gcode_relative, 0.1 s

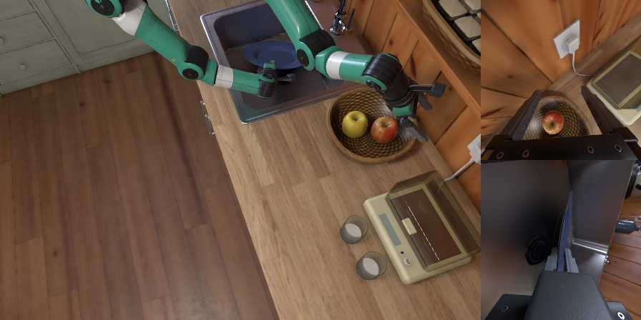R 0 251 840, -73 39 -55, -49 26 83, 13. L 533 455 1118, 25 59 -77, 82 -55 -15, 80. Base. Camera 880 -99 1940, -44 9 -89, 31 95 -6

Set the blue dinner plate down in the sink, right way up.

T1 G91 G1 X0.4 Y0.0 Z-0.7 A-0.2 B-0.6 C0.0 S17.6
